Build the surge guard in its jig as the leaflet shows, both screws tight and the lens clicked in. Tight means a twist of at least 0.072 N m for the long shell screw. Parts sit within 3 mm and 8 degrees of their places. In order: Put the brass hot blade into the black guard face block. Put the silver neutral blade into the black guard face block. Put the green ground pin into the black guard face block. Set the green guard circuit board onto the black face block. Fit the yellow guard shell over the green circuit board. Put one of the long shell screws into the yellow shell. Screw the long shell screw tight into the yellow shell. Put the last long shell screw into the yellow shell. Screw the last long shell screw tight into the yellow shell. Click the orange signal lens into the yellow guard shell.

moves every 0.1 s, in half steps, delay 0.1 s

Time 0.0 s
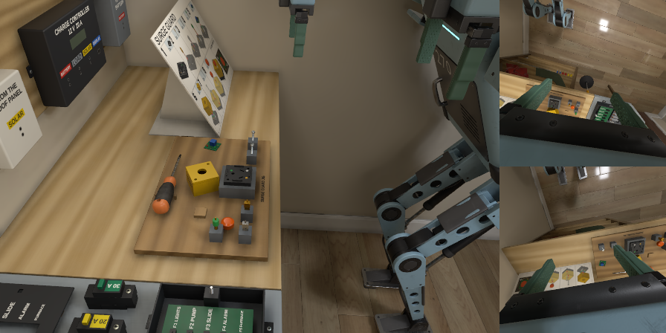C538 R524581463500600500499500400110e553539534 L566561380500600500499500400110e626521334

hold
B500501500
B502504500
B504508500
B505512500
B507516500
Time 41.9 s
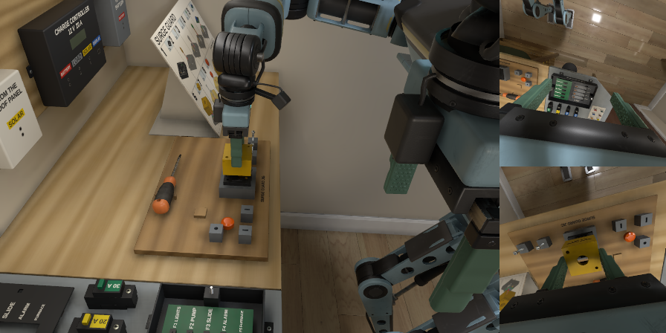C538 R492621409501600499495499400058e520558481 L532561303500600500499500400110e592521257

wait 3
R500500500
hold
hold
R500502500502500501500
R501506498
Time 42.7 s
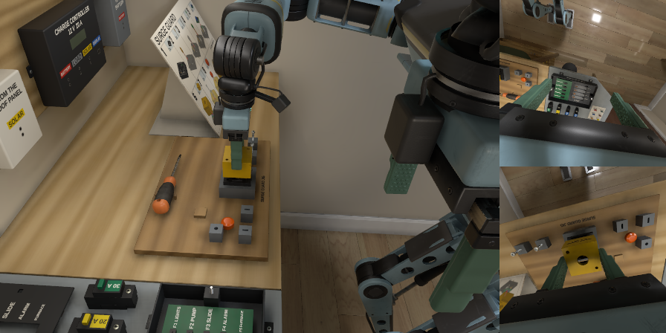C538 R492622409500600499495499400058e520558481 L532561303500600500499500400110e592521257

R501508498
R502508501
R500506500
R500506500
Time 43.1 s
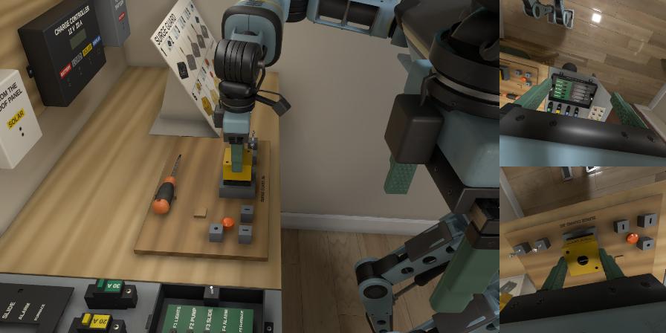C538 R492623409500600500495500400058e519559481 L532561303500600500499500400110e592521257

R500508500
R500510500
hold
R500504500
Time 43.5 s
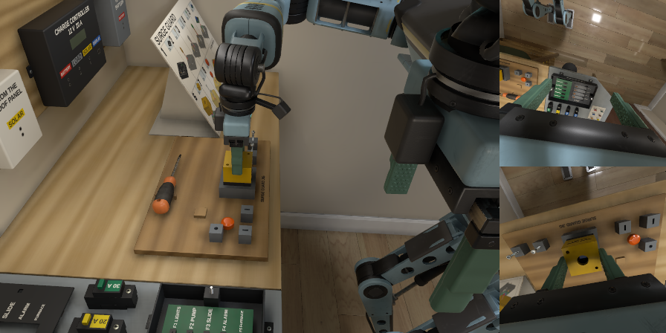C538 R492625409500600500495500400058e519560481 L532561303500600500499500400110e592521257

hold
hold
R500502500500500500510
R500498500
R498480499
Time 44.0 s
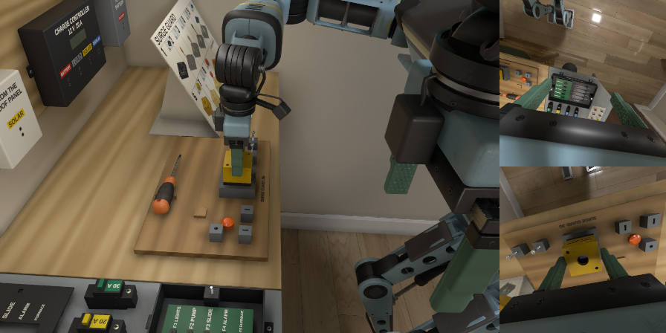C538 R492625409500600500495500400068e519560481 L532561303500600500499500400110e592521257

R501462503
R507462519
R512472536
R516482553
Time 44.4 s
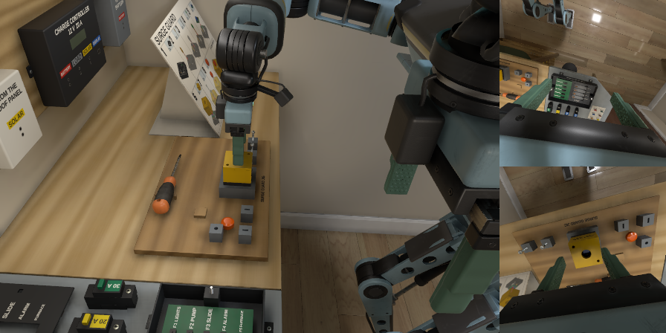C538 R493618412500600500495500400068e520557483 L532561303500600500499500400110e592521257

R520490566
R523500570e534498561
R522508567e534498555
R516516551
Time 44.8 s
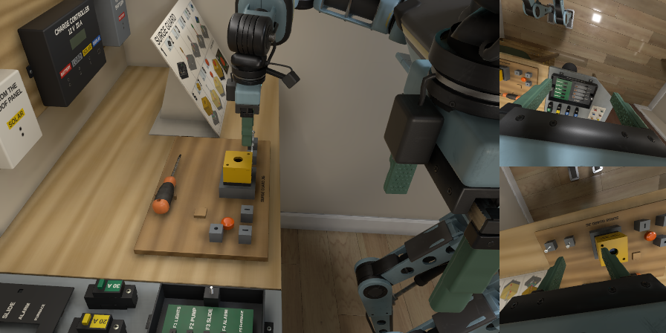C538 R498617426500600500495500400068e527556495 L532561303500600500499500400110e592521257

R511522534
R505524518
R502520505
R500516500
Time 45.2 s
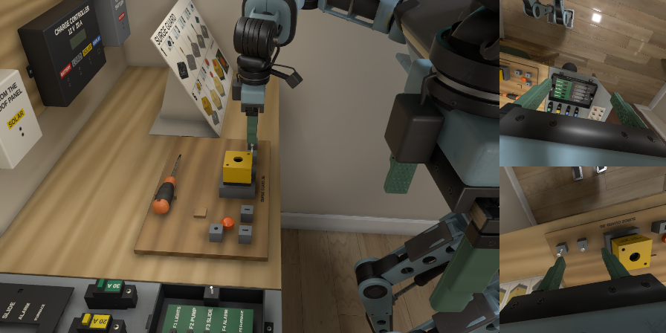C538 R500621433500600500495500400068e531558503 L532561303500600500499500400110e592522257

R498510499
hold
hold
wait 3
R503516499500500500460
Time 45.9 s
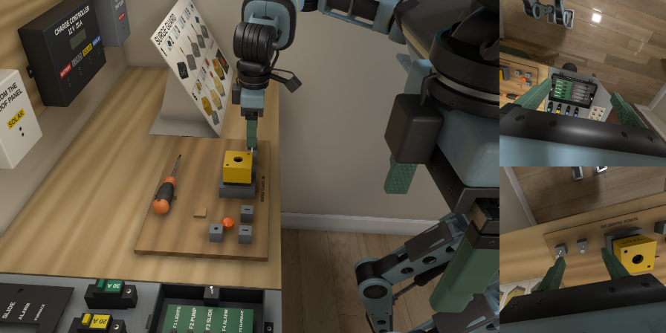C538 R500623433500600500495500400068e531559502 L532561303500600500499500400110e592521257

R503530499500500500460
R502532501500500500460
R500526500499500502467
R500516500
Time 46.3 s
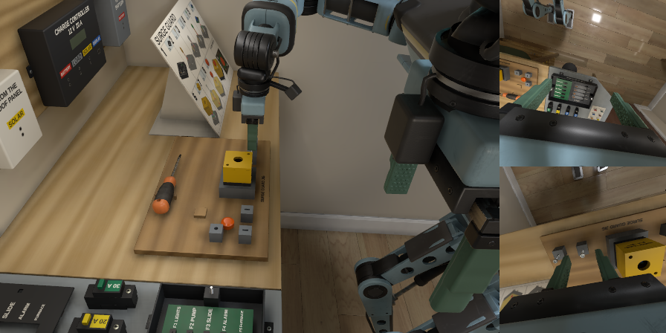C538 R500628433500600500495500400039e531561502 L532561303500600500499500400110e592521257

hold
hold
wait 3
R500500500500500500480
hold
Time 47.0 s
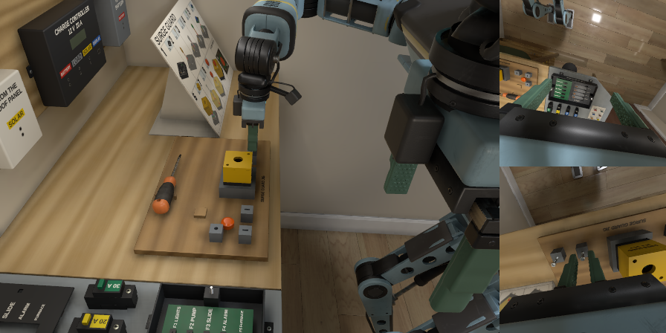C538 R500630433499600500495500400020e531563502 L532561303500600500499500400110e592521257

hold
hold
R500494500
R500482500
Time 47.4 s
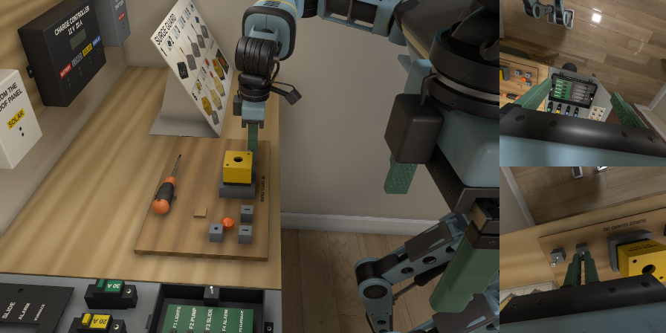C538 R500630433499600500495500400008e531563502 L532561303500600500499500400110e592521257

R500468500
R500458500
R499450497e502470496
R499446493
